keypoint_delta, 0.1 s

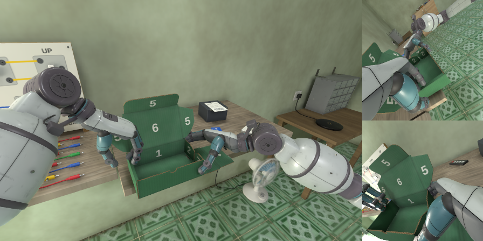R 41 388 489, -80 46 -39, -44 0 90, 119, tips 18 -14 150, 29 137 146, 9 136 152. L -166 345 409, -4 100 6, -90 -1 -44, 30, tips 21 -35 153, 31 -90 156, 6 -80 154. Base. Camera 1250, 1 46 89, 100 -2 0

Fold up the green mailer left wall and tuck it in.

R500501501499500503503500495t499513503i500498501m500487502 L499511500505500502495500498t500500500i499511498m500499501 B500500500
